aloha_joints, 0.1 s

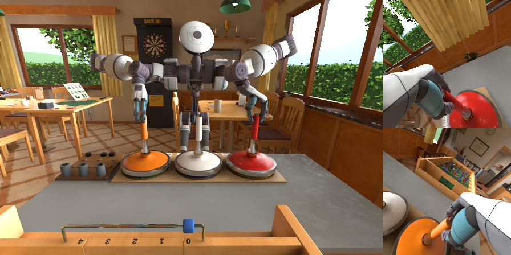R joints 143 68 -114 124 -115 61 -121, 680 -278 284, 0 0 -100, 100 8 0, 23, tips 20 38 153, 31 84 154, 6 78 154. L joints 146 40 -123 105 94 -106 161, 683 282 282, -1 1 -100, 24 -97 -1, 23, tips 22 -37 153, 30 -83 155, 6 -79 155. Torso joints 404. Base. Camera 1563 -43 505, -96 1 -29, 1 100 1
[2.556, 0.697, -2.150, 1.840, 1.649, -1.855, 2.809, 0.20, 0.022, -0.037, 0.153, 0.030, -0.083, 0.155, 0.006, -0.079, 0.155, 2.499, 1.180, -1.993, 2.158, -2.009, 1.065, -2.108, 0.19, 0.020, 0.038, 0.153, 0.031, 0.084, 0.154, 0.006, 0.078, 0.154, 0.404, 0.000, 0.000, 0.000]

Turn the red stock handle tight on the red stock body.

[2.594, 0.755, -2.174, 1.977, 1.433, -1.748, 2.505, 0.07, 0.023, -0.048, 0.150, 0.030, -0.075, 0.152, 0.006, -0.074, 0.153, 2.460, 1.090, -1.955, 2.185, -2.109, 1.351, -1.627, 0.07, 0.023, 0.047, 0.151, 0.030, 0.076, 0.153, 0.006, 0.077, 0.153, 0.405, 0.000, 0.000, 0.000]
